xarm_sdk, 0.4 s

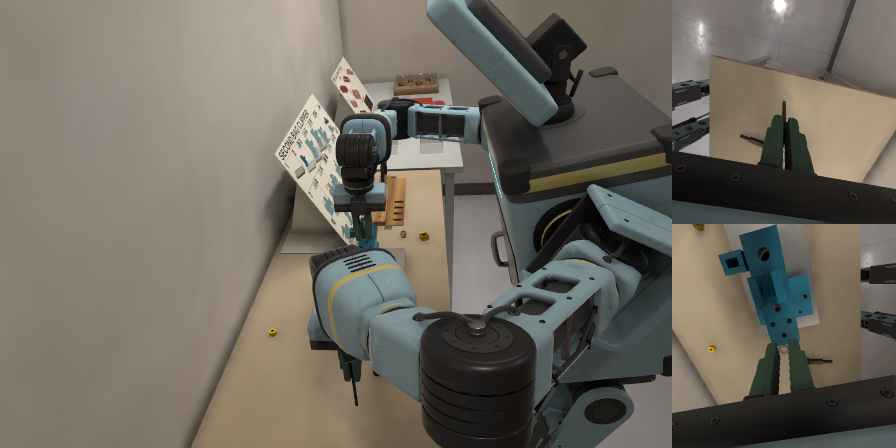R 384 -110 246, 0 0 -100, -100 0 0, 12. L 367 271 220, 0 0 -100, 100 0 0, 5. Base. Camera 243 826 851, 18 -84 -52, -98 -15 -11
right.set_servo_cartesian([384.2, -109.9, 245.7, -180.0, -0.2, -89.9])
right.set_gripper_position(90)
left.set_servo_cartesian([367.1, 271.0, 219.8, -179.8, 0.2, 89.7])
left.set_gripper_position(35)
base.move(0.0, 0.0, 0.0)

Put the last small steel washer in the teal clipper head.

right.set_servo_cartesian([383.7, -110.0, 227.7, -179.8, 0.1, -90.0])
right.set_gripper_position(76)
left.set_servo_cartesian([367.0, 270.4, 220.2, -179.8, 0.2, 89.7])
left.set_gripper_position(2)
base.move(0.0, -0.1, 0.0)
